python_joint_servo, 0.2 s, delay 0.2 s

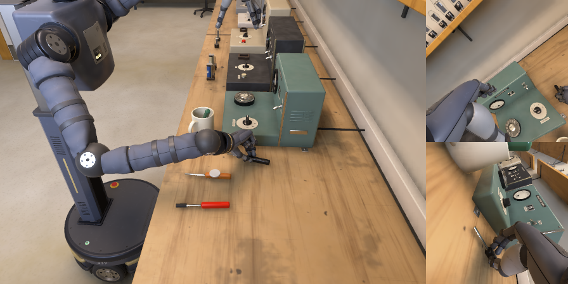R joints 31 35 -23 80 80 -50 -85, 660 -238 22, 60 7 -80, 21 95 24, 10, tips 16 33 124, 23 60 125, 7 56 126, -9 41 57, -21 40 52. L joints 119 7 -92 71 -96 84 -115, 602 -39 380, 0 0 -100, -100 0 0, 96, tips 15 12 123, 21 -106 124, 4 -106 125, -13 -107 122, -28 -104 102. Torso joints 711. Camera 606 -1004 655, -7 79 -60, 100 8 -1
right.servo_j([0.547, 0.609, -0.398, 1.390, 1.398, -0.877, -1.479])
right.gripper.move(0.010)
right.move_thumb(0.016, 0.033, 0.124)
right.move_index(0.023, 0.060, 0.125)
right.move_middle(0.007, 0.056, 0.126)
right.move_ring(-0.009, 0.041, 0.057)
right.move_little(-0.021, 0.040, 0.052)
left.servo_j([2.079, 0.126, -1.611, 1.244, -1.681, 1.474, -2.014])
left.gripper.move(0.096)
left.move_thumb(0.015, 0.012, 0.123)
left.move_index(0.021, -0.106, 0.124)
left.move_middle(0.004, -0.106, 0.125)
left.move_ring(-0.013, -0.107, 0.122)
left.move_little(-0.028, -0.104, 0.102)
torso.move(0.711)

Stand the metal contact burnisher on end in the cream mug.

right.servo_j([0.534, 0.613, -0.394, 1.404, 1.390, -0.865, -1.465])
right.gripper.move(0.017)
right.move_thumb(0.016, 0.029, 0.124)
right.move_index(0.024, 0.064, 0.125)
right.move_middle(0.007, 0.061, 0.126)
right.move_ring(-0.009, 0.040, 0.058)
right.move_little(-0.021, 0.039, 0.053)
left.servo_j([2.079, 0.125, -1.612, 1.244, -1.682, 1.473, -2.014])
